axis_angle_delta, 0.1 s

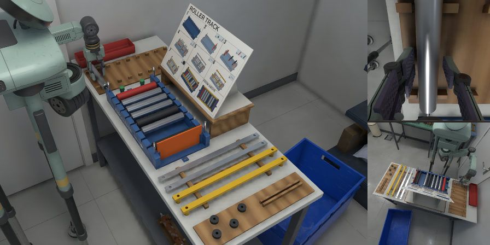R 438 327 42, 0 1 -100, 100 1 0, 40. Base. Camera 37 -1104 1076, 38 62 -68, 86 -52 1

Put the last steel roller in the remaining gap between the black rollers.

position: 0.0 0.0 -0.7; rotation: 0.92 -0.11 -0.37 0.1
base: 0.0 0.0 0.0
